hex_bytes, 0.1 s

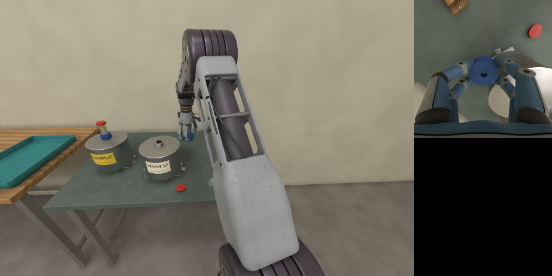R -101 422 717, 0 100 1, -45 1 -89, 32, tips 19 -23 146, 18 25 146, -18 24 146, -18 -22 146. Base. Head -42 31. Camera 613, 0 52 86, 100 0 0

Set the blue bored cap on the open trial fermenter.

7258B17557EB800688DCD800800800800800800800800800800800800800800800800800
